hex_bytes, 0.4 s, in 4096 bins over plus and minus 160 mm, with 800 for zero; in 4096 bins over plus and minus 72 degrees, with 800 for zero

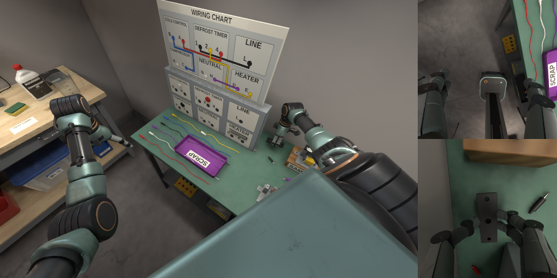R 377 728 549, 1 100 0, -49 0 -87, 25, tips 0 -20 144, 12 22 146, -12 22 146. L -389 543 350, 0 100 0, 86 0 51, 126, tips 0 75 145, 12 -74 147, -12 -74 147. Base. Camera 1621, 0 79 61, 100 0 0

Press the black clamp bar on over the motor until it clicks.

78C8EB3C8800800800EAA8008197EB8007E87F38007E87F3800800800800800800000800800800800800800800800800800800800
